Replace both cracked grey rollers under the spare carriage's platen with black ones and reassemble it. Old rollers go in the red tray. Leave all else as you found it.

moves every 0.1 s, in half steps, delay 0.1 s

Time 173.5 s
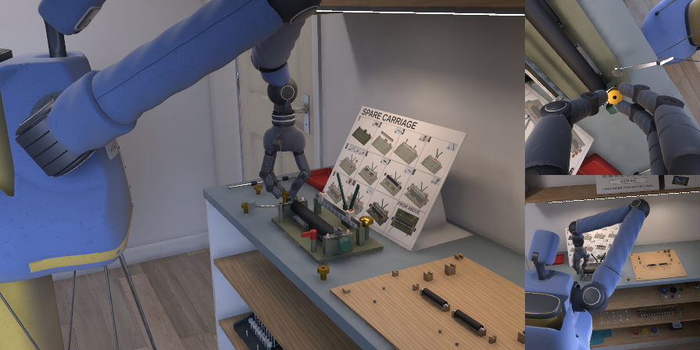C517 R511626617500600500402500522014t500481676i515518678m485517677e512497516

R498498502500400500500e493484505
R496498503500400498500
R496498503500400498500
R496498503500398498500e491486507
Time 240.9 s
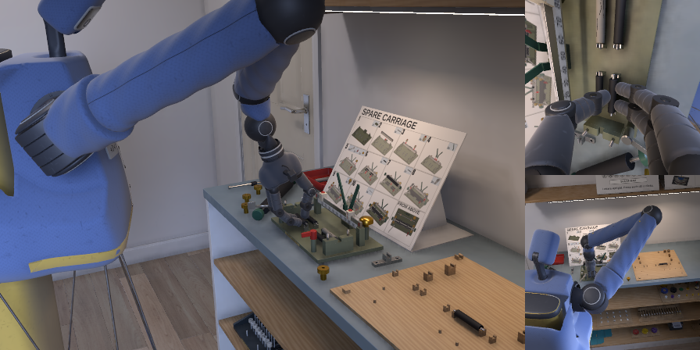C517 R518638601533593513413536466006t500486677i515514679m485514678e512505498

R498498502
R498496502
hold
hold
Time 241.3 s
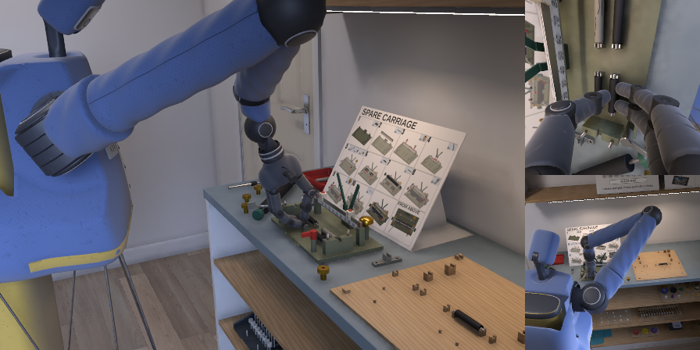C517 R518638601533593513413536466006t500486677i515514679m485514678e512506498

hold
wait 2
R498498500
R498502500
R498504502
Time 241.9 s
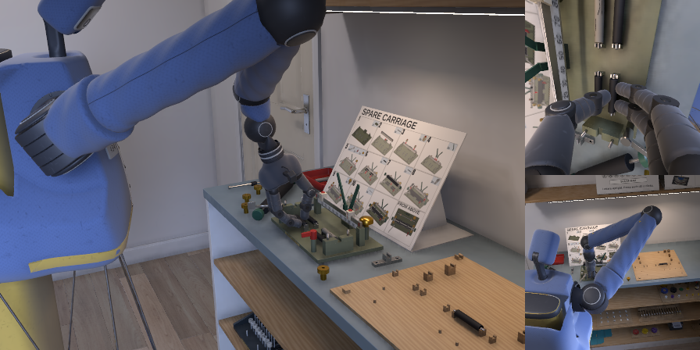C517 R518638601533593513413536466006t500486677i515514679m485514678e512506498

R498504502
R498498502
hold
hold
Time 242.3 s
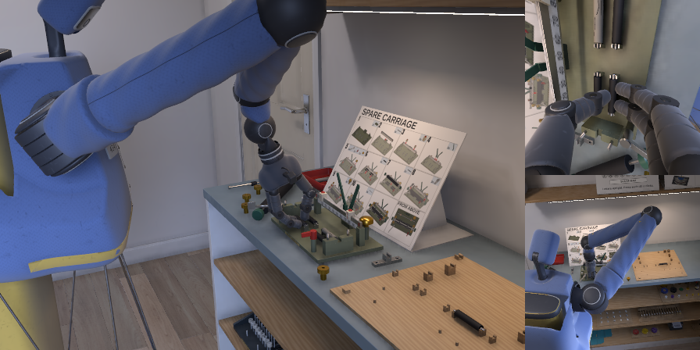C517 R518639601533593513413536466005t500486677i515514678m485514678e512506498

hold
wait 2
Rt500503499m500496499
Rt500501500i500498500m500499500
Rt500499500i500501500m500501500
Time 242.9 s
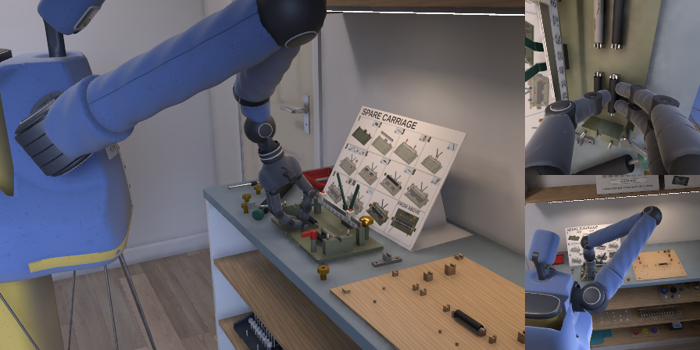C517 R518639601533593513413536466006t500486677i515514679m485514678e512506498

Rt500498500i500502500m500502500
Rt500497500i500503500m500503500
hold
Ri500502500
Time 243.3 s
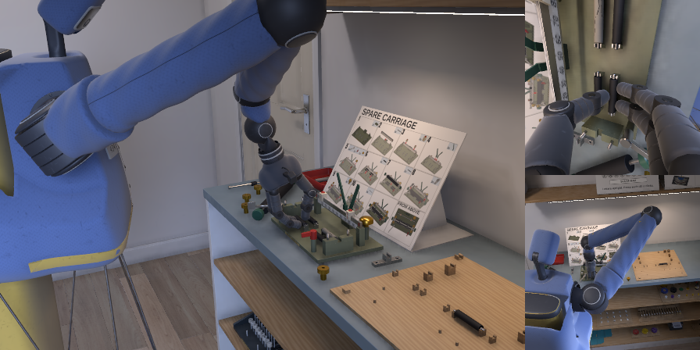C517 R518639601533593513413536466011t500483677i515517679m485517679e512506498

hold
Rt500499500
hold
hold
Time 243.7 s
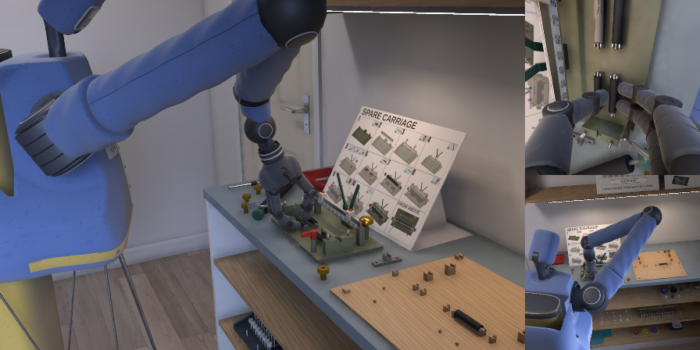C517 R518639601533593513413536466012t500482677i515518679m485517679e512506498

hold
R494480501
R492464499
R492448499i500499500m500499500
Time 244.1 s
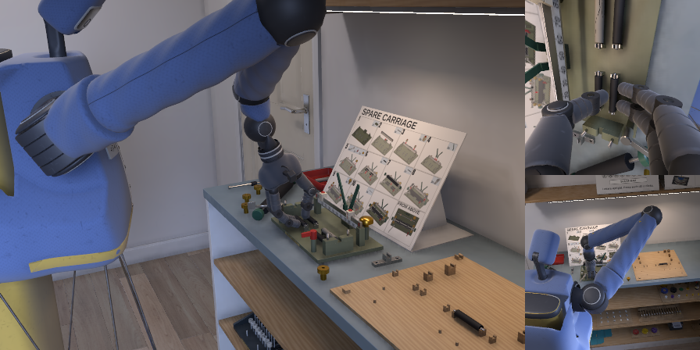C517 R518636600533593513413536466013t500482677i515518679m485517679e510504497

R496440499
R501440494e469468470
R506446483e466474460
R511462466e467494440
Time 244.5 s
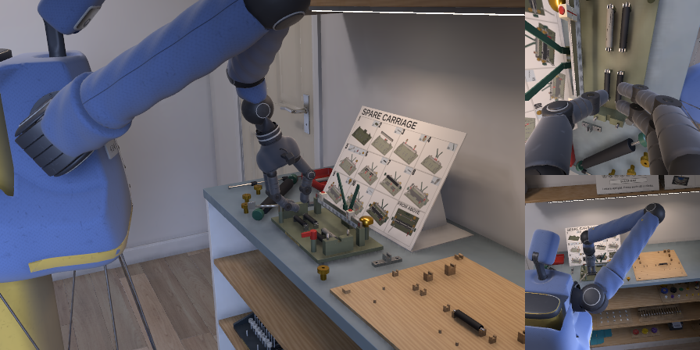C517 R518624599533593513413536466012t500482677i515517679m485517679e504497491

R520478445e466514418
R528492425e463530398
R530498415e458538393
R525504424
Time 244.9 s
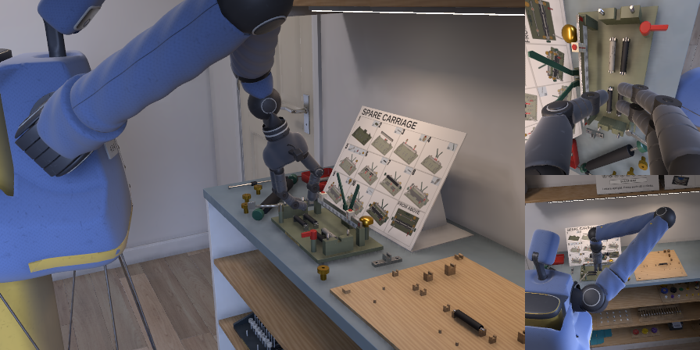C517 R523622584533593514413536466012t500482677i515517679m485517679e496501473

R522510442
R513530466
R508544483
R501548494e514532496
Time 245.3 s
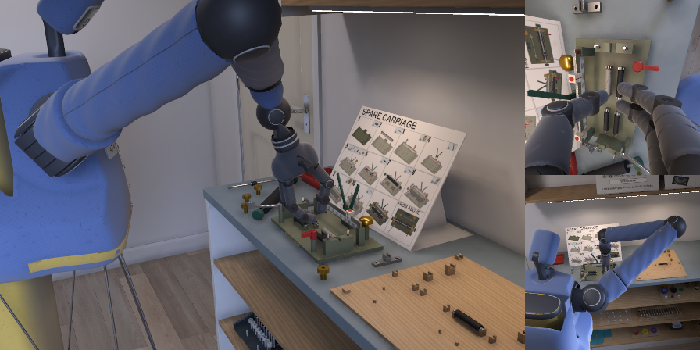C517 R527626575533593514413535466012t500482677i515517679m485516679e493507463

R498542498
R496522501
hold
R496498503
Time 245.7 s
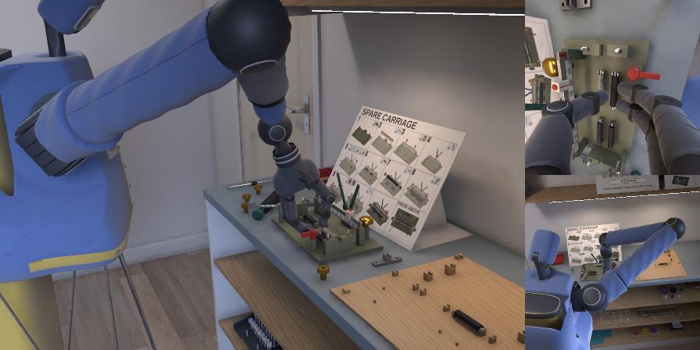C517 R527634574533593513413536466012t500482677i515517679m485516679e496512464

hold
R498498502
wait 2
R500496502
hold
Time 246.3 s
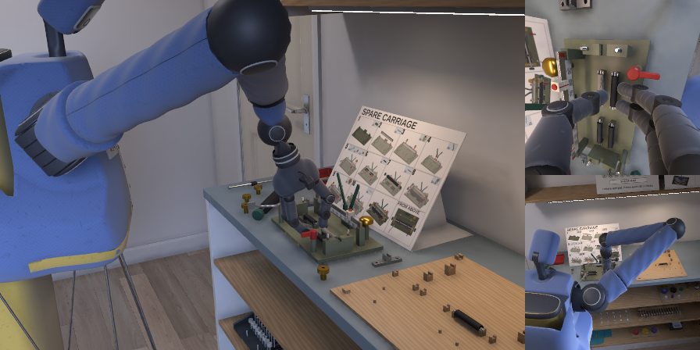C517 R527634575533593513413536466012t500482677i515517679m485516679e496512464

R498498502
hold
hold
R498500502
R498504502
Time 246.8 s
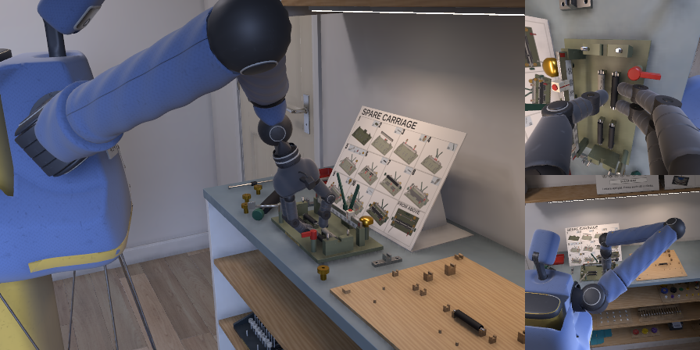C517 R527634575533593513413536466012t500482677i515517679m485516679e496512464

R498508502
R498508502
R498508502
R498510502
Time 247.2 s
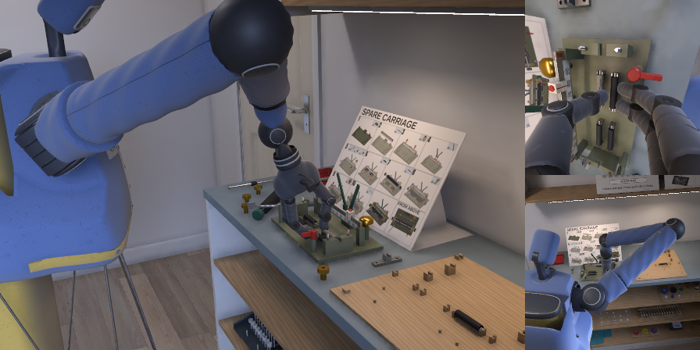C517 R527635575533593513413536466012t500482677i515517679m485516679e497513464

R500510502
R500510502
R500508502
R498508502
